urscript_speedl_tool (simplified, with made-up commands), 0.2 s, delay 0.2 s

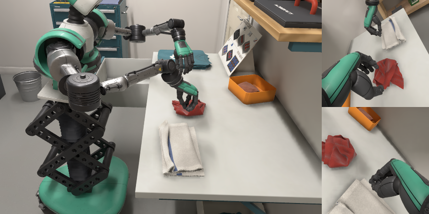R 114 595 1009, -1 100 1, 95 1 31, 0, tips 13 44 122, 23 51 126, 3 50 126, -13 51 121, -27 53 109. L 103 539 1262, 1 100 -4, -32 4 95, 46, tips 14 -16 124, 23 -77 127, 3 -77 126, -12 -76 122, -28 -77 110. Base. Camera 1520, 1 51 86, 100 -2 0

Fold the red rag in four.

right: speedl(in_tool([0.000, 0.000, 0.000, 0.00, 0.00, 0.00]), a=5)
right: rq_move(254)
right: set_thumb([0.000, 0.000, 0.000])
right: set_index([0.000, 0.000, 0.000])
right: set_middle([0.000, 0.000, 0.000])
right: set_ring([0.000, 0.000, 0.000])
right: set_little([0.000, 0.000, 0.000])
left: speedl(in_tool([0.032, -0.046, 0.200, 0.07, 0.02, 0.58]), a=5)
left: rq_move(134)
left: set_thumb([0.002, -0.005, 0.002])
left: set_index([0.000, 0.000, 0.000])
left: set_middle([0.006, 0.007, -0.006])
left: set_ring([0.000, 0.000, 0.000])
left: set_little([0.000, 0.000, 0.000])
set_base([0.000, 0.000, 0.00])
